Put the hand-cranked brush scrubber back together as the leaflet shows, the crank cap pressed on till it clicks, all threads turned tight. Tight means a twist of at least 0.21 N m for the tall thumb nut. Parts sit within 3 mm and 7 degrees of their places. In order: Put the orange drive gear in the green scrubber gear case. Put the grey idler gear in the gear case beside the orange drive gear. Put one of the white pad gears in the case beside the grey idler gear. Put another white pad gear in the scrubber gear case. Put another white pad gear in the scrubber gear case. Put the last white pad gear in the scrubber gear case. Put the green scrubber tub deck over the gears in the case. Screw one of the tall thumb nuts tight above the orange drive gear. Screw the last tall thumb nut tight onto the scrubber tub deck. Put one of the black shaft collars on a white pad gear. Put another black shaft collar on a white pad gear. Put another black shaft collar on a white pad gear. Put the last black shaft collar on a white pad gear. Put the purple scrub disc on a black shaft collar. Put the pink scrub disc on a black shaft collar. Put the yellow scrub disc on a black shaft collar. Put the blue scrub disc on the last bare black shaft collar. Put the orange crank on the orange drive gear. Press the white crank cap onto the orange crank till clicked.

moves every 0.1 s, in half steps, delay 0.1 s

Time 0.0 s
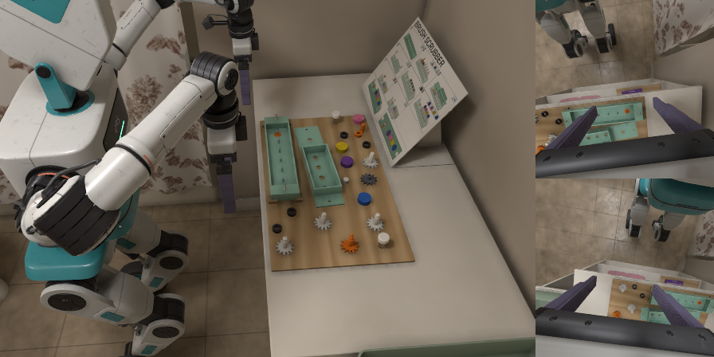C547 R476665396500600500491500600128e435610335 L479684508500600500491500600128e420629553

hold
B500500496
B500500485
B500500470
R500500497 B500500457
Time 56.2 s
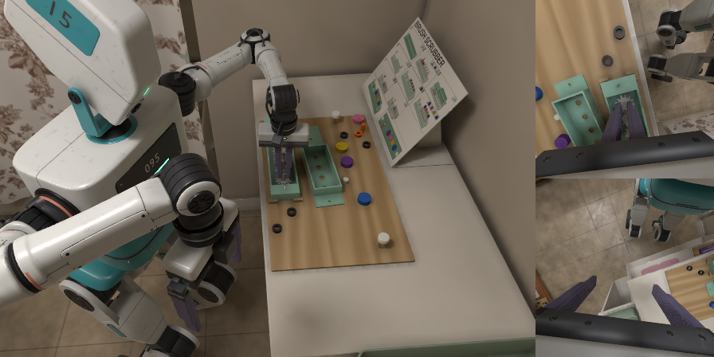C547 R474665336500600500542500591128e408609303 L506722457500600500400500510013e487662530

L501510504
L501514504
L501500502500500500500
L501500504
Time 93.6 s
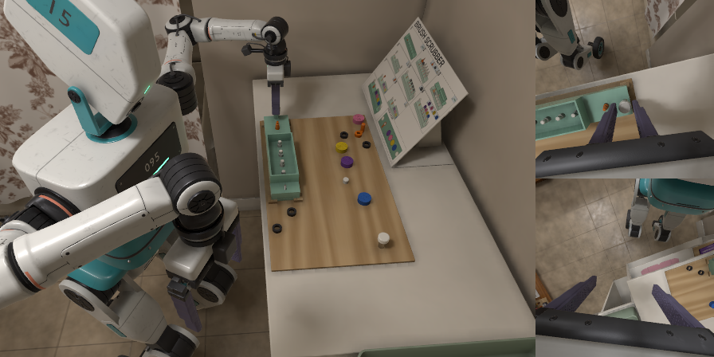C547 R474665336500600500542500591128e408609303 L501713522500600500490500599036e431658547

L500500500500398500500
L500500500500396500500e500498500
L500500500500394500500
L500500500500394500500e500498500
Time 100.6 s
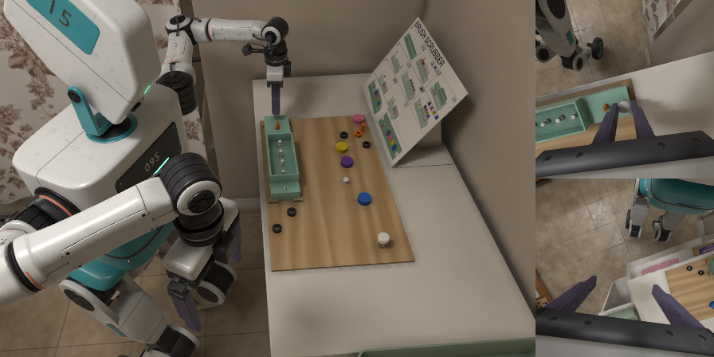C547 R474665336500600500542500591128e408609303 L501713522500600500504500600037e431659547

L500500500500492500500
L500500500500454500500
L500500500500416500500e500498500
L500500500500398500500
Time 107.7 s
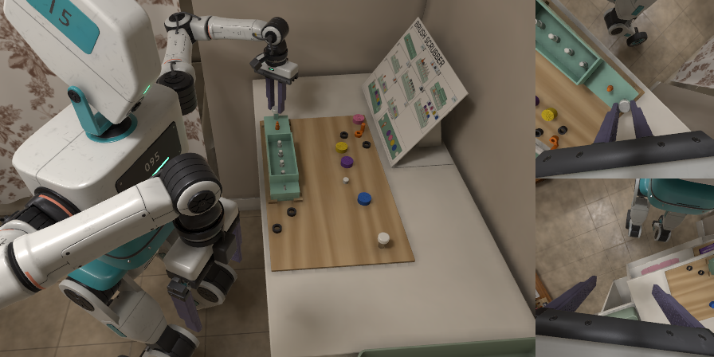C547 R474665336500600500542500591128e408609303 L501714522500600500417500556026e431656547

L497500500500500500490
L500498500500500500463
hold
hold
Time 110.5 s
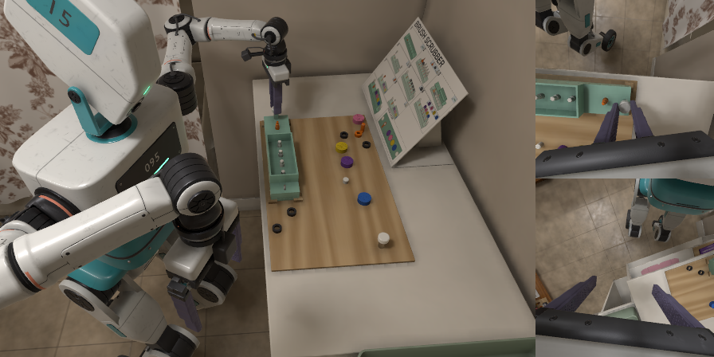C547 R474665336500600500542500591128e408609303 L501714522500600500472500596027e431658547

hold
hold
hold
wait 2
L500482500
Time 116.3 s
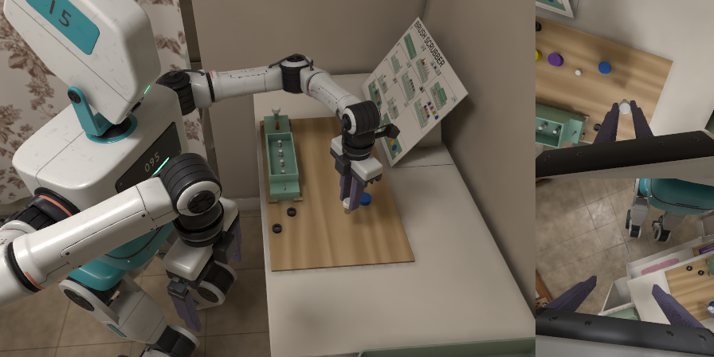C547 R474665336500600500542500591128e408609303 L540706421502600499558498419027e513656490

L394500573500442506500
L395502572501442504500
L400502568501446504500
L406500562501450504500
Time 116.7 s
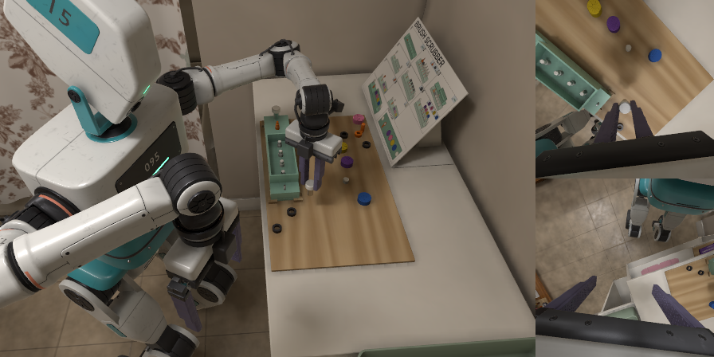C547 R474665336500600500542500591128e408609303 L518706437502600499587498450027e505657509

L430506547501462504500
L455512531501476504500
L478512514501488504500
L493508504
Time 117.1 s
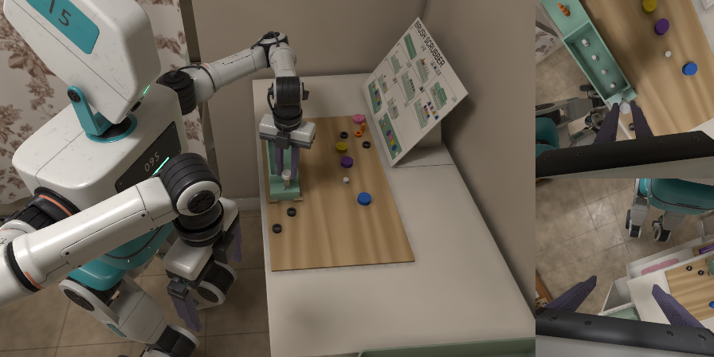C547 R474665336500600500542500591128e408609303 L507708444500600500595500468027e500658517

L500504500500498500500
L500502500
L500502500
hold
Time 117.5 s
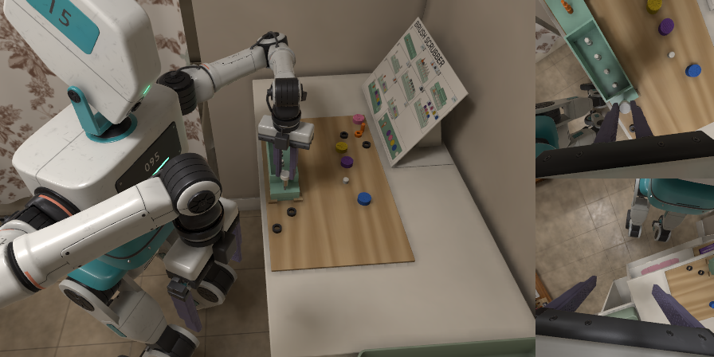C547 R474665336500600500542500591128e408609303 L507709445500600500595500469027e500658518

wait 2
L500502500
L500506500500502500500
L498508501
L498508501
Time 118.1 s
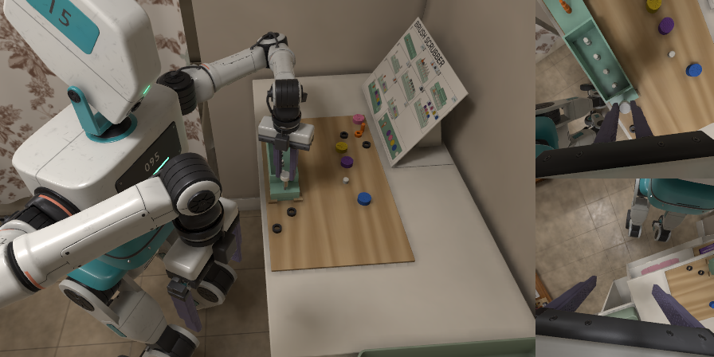C547 R474665336500600500542500591128e408609303 L507710445500600500595500468027e500658518

L500508500
L502510499
L500510500
L500510500
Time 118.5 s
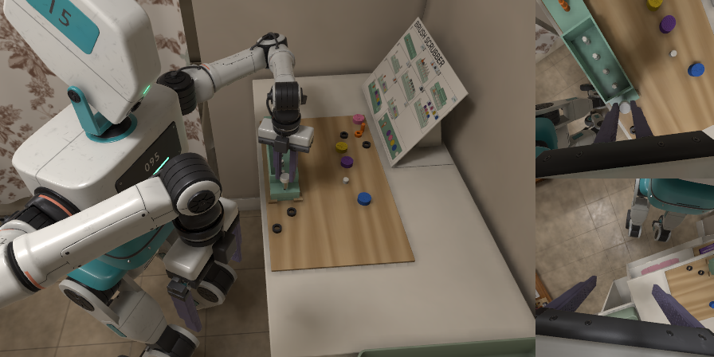C547 R474665336500600500542500591128e408609303 L507712445500600500595500468027e499659518

L500510500
L500510500
L500510500
L500500500
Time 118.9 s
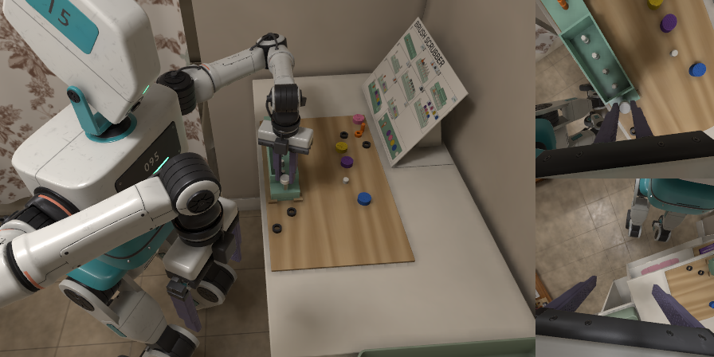C547 R474665336500600500542500591128e408609303 L507713445500600500595500468027e499659518

hold
hold
hold
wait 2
L500500500500544500500
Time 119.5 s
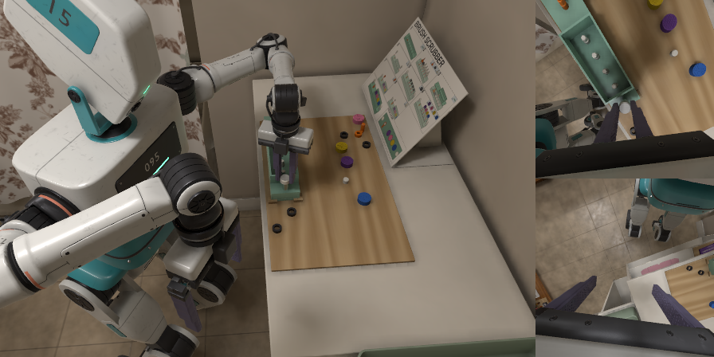C547 R474665336500600500542500591128e408609303 L507713445500600500595500468027e499659518

L500500500500588500500
L500500500500604500500
L499500498500606500500
L499500498500606500500
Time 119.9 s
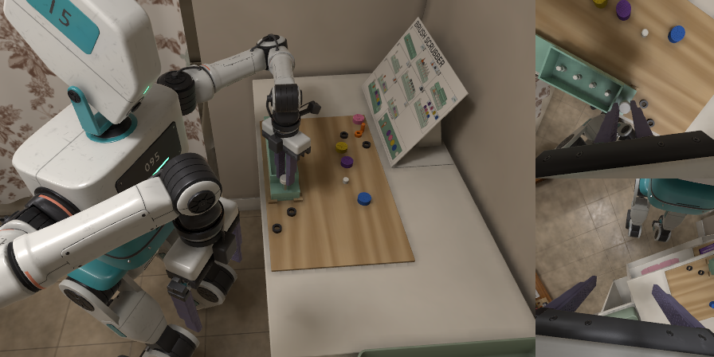C547 R474665336500600500542500591128e408609303 L507713444500600500550500414027e499661518

L500500500500606500500
L500500500500606500500e500496500
L500500500500604500500
L500500500500604500500
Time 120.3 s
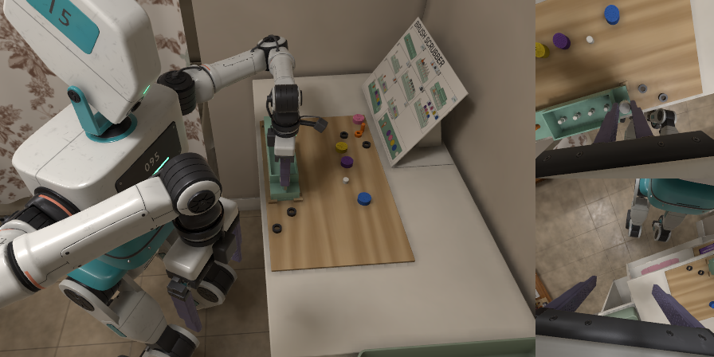C547 R474665336500600500542500591128e408609303 L507713444500600500473500404027e500660518

L500500500500606500500
L500500503500606500500
L500500503500604500500
L501500502500604500500
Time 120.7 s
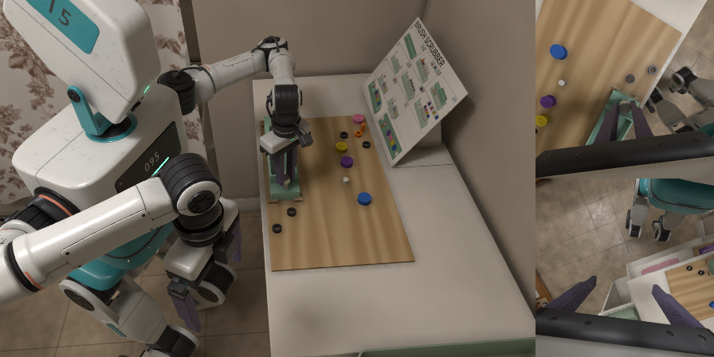C547 R474665336500600500542500591128e408609303 L506713444500600500412500452027e500662517

L501500502500606500500e500498500
L501500502500606500500
L500500503500606500500
L501500502500604500500
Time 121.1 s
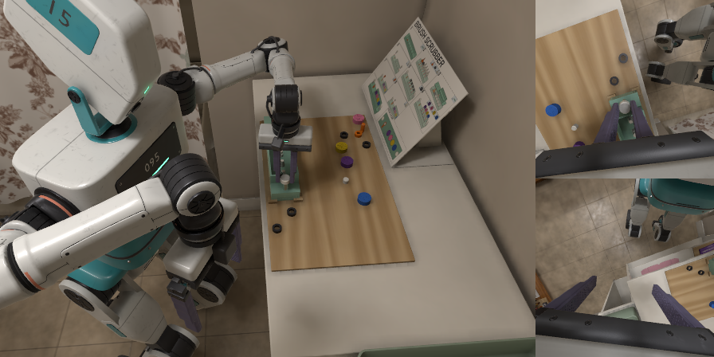C547 R474665336500600500542500591128e408609303 L506713444500600500404500529027e500662517

L501500502500604500500
L501500502500606500500e500498500
L501500502500606500500
L501500502500604500500
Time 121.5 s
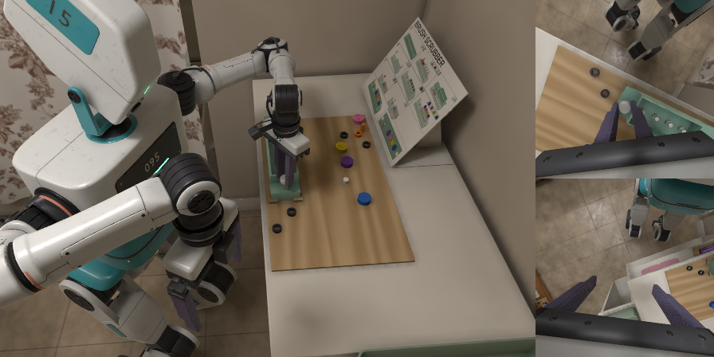C547 R474665336500600500542500591128e408609303 L506713444500600500454500589027e500662517

L501500502500604500500
L501500502500606500500
L503500500500606500500e500498503
L502500499500606500500
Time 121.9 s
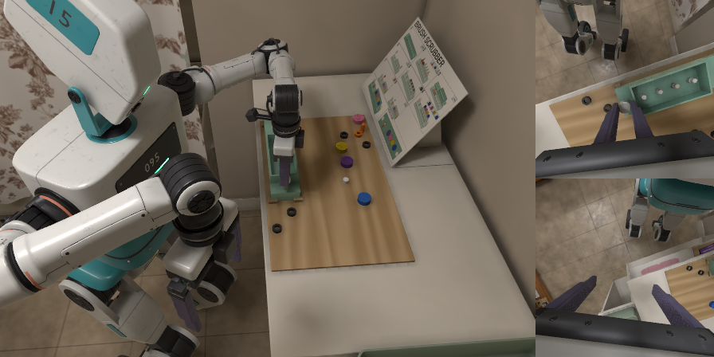C547 R474665336500600500542500591128e408609303 L506713445499600500531500595027e500663517

L502500499500604500500
L502500499499604498500
L502500499499598498510
L502500499500562500509
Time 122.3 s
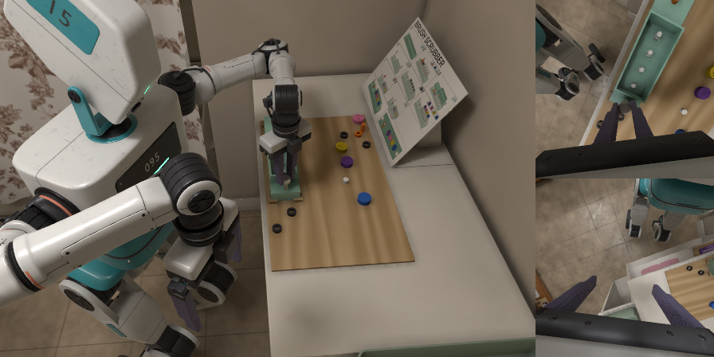C547 R474665336500600500542500591128e408609303 L506713445500600500584500554027e500663517

L502500499500522500500
hold
hold
hold
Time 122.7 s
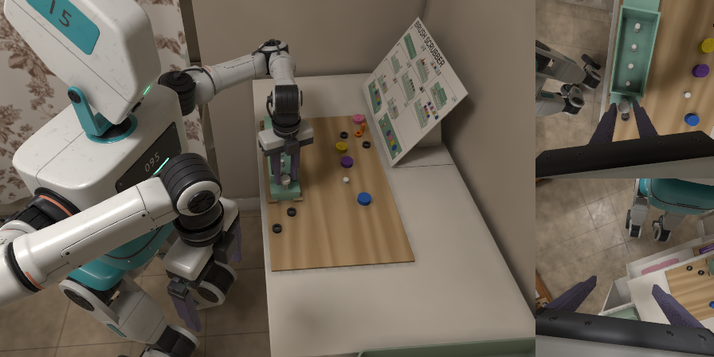C547 R474665336500600500542500591128e408609303 L507713444500600500593500537036e500664517

L497500500500492500500
L499500498500456500500
L500500500500416500500e498492504
L500500500500398500500
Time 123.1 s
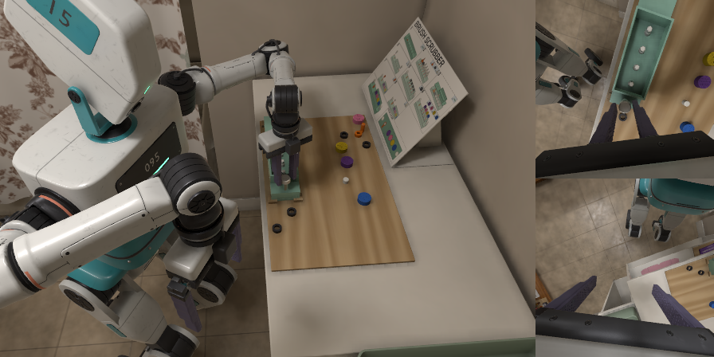C547 R474665336500600500542500591128e408609303 L507713444500600500582500557036e500664517

L500500500500396500500
L500502500500396500500
L500500500500394500500
L500500500500394500500
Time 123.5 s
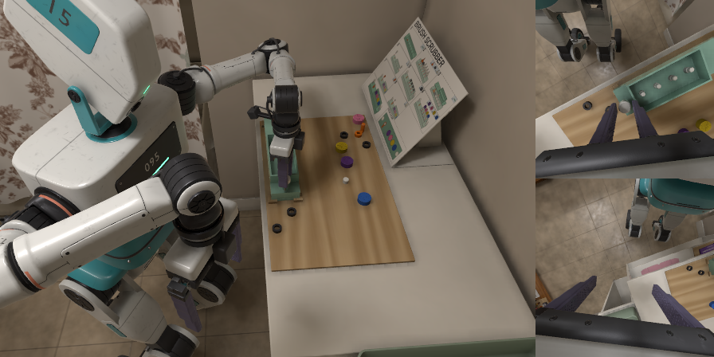C547 R474665336500600500542500591128e408609303 L507713444500600500507500600036e500663517

L500500500500394500500
L500500500500396500500e498492504
L500500500500396500500
L500500500500394500500
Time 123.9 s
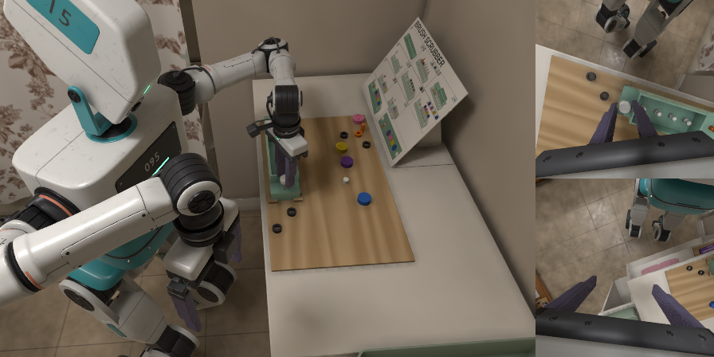C547 R474665336500600500542500591128e408609303 L507713444500600500433500575036e500662517

L500500500500394500500
L500500500500396500500
L500500500500396500500
L500500500502394499500
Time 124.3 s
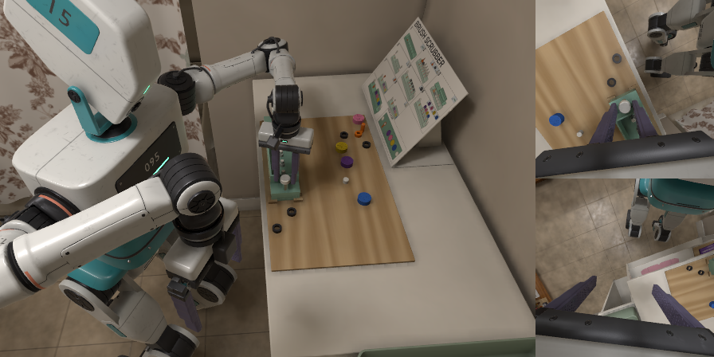C547 R474665336500600500542500591128e408609303 L507713444499600500400499505036e500662517

L500500500502394499500e500490503
L500500500500396500500
L500500500499394498500
L500500500500394500500
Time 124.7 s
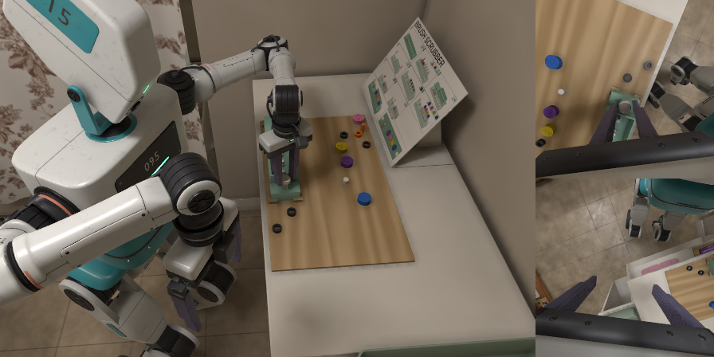C547 R474665336500600500542500591128e408609303 L507713444500600500427500431036e500661518

L500500500500396500500
L500500500500396500500
L500500500502394499500
L500500500502394499500
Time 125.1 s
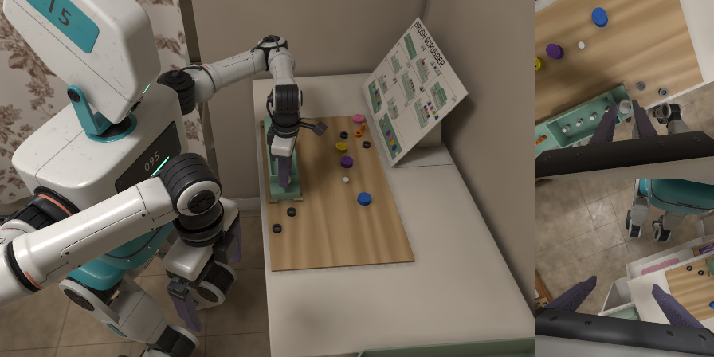C547 R474665336500600500542500591128e408609303 L507713445500600500498500400036e500661518

L500500500500396500500
L500500500500396500500e500490503
L500500500500394500500
L500498500500394500500
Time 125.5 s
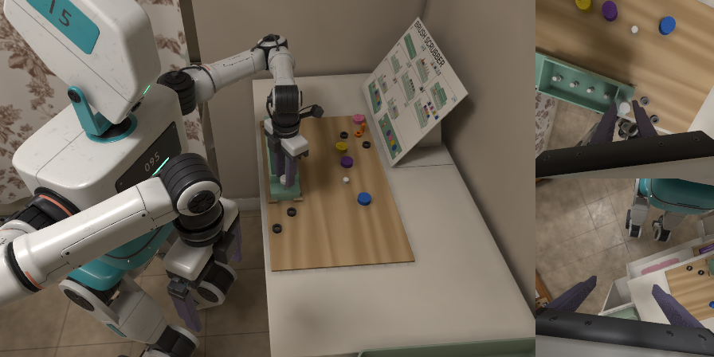C547 R474665336500600500542500591128e408609303 L507713444500600500570500429036e499660518

L500500500500402500500
L500502500500440500500
L500500500500480500500
hold
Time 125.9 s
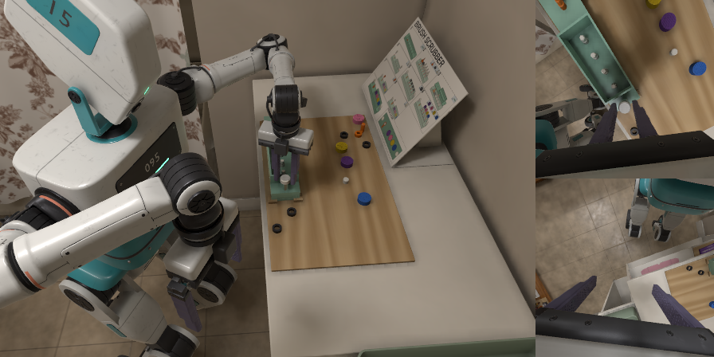C547 R474665336500600500542500591128e408609303 L507713444500600500595500468036e499660518

L500500500500500500464
hold
hold
hold
hold
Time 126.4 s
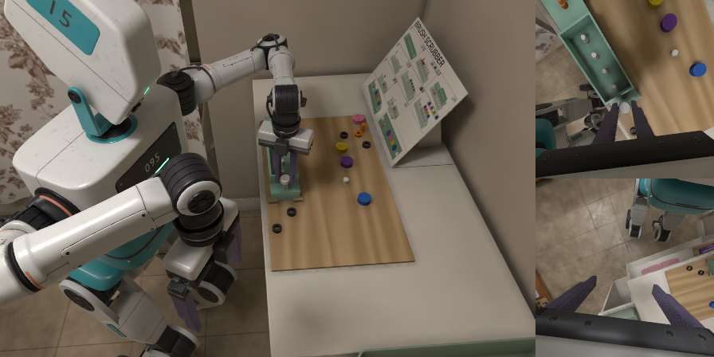C547 R474665336500600500542500591128e408609303 L507713444500600500595500468027e499660518

hold
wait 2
L500500500500544500500
L500500500500588500500
L500500500500604500500
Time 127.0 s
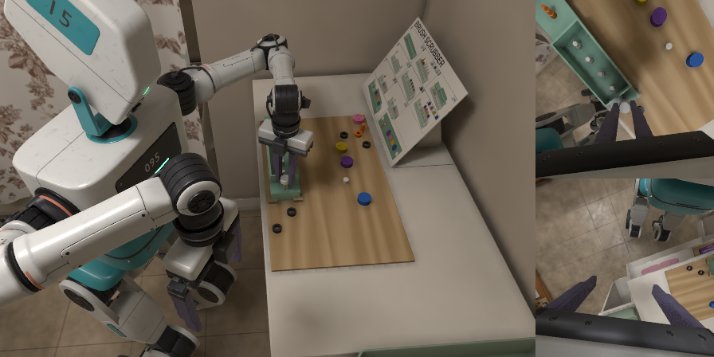C547 R474665336500600500542500591128e408609303 L507713444500600500580500440026e499660518

L500500500500606500500
L500500500500606500500e500496500
L500500500500604500500
L500500500500604500500
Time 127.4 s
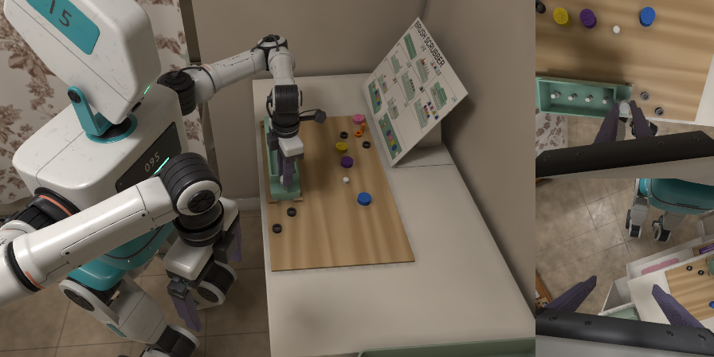C547 R474665336500600500542500591128e408609303 L507713444500600500513500401026e499660518

L500500500500606500500
L500500500500606500500
L500500500500606500500
L500500500500606500500
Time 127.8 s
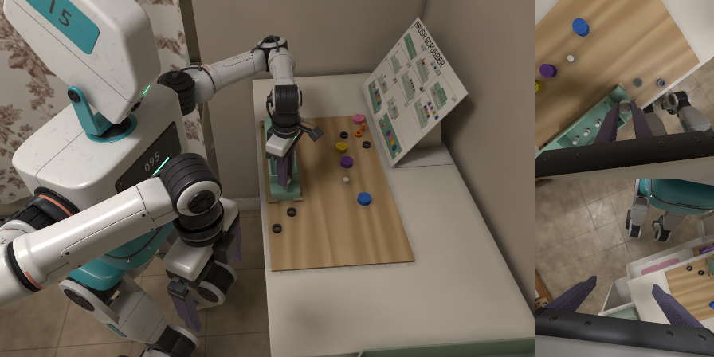C547 R474665336500600500542500591128e408609303 L507713444500600500438500422026e500661518

L500500500500606500500e500496500
L500500500500604500500
L500500500500604500500
L500500500500606500500
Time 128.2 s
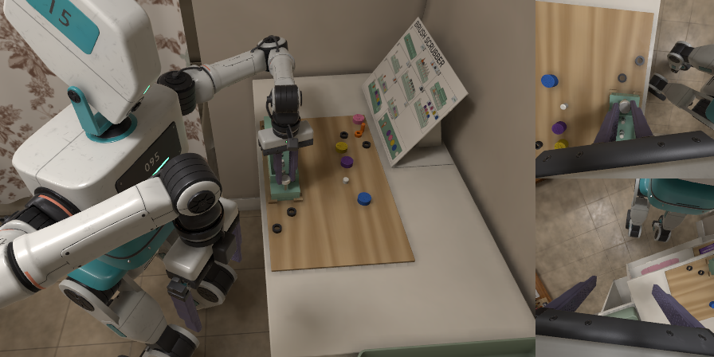C547 R474665336500600500542500591128e408609303 L507713444500600500401500489026e500661518

L500500500500606500500
L500500500500606500500
L500500500500606500500
L500500500500604500500e500498500
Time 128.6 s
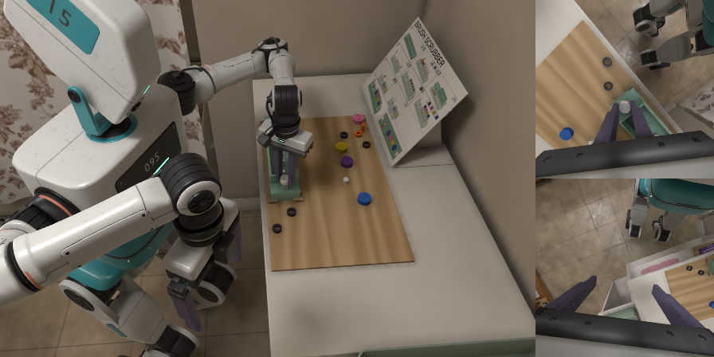C547 R474665336500600500542500591128e408609303 L507713444500600500423500564026e500663517

L500500500500604500500
L500500500500606500500
L500500500500606500500
L500500500500606500500
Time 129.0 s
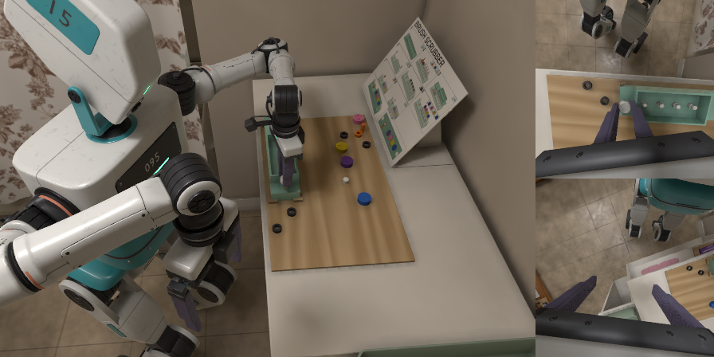C547 R474665336500600500542500591128e408609303 L507713444500600500492500600026e500663517

L500500500500604500500e500500500
L500500500500604500500
L500500500500606500500
L500500500500606500500
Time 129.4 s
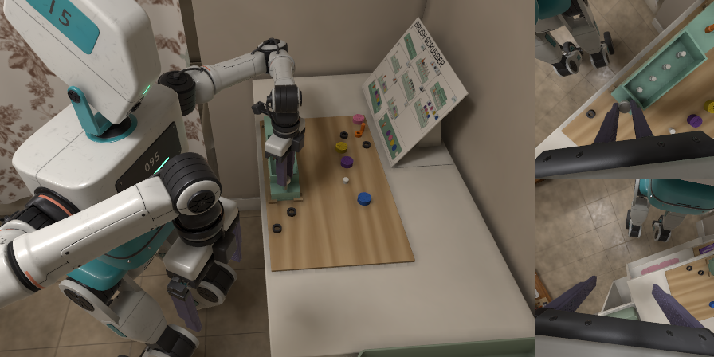C547 R474665336500600500542500591128e408609303 L507713444500600500558500582026e500663517

L500500500500598500510e500498500
L500500500500562500500
hold
hold
